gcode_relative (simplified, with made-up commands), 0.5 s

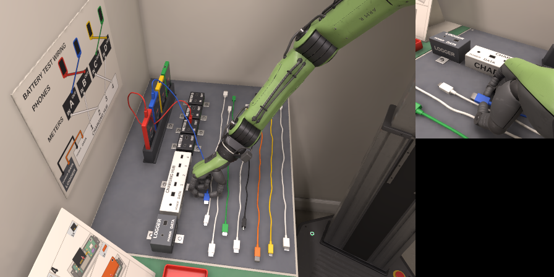R 327 -487 -3, 36 22 -90, 52 -86 0, 4, tips 19 32 106, 18 58 109, 7 44 69, -10 40 61. Base. Camera 795 -202 824, -59 -35 -73, -51 86 0

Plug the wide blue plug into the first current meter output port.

G91 G1 X-0.6 Y-0.1 Z8.5 A0.0 B0.0 C0.0 S0.0
M100 (middle) 0.1 0.1 -4.1
M100 (ring) 0.0 1.1 -4.0
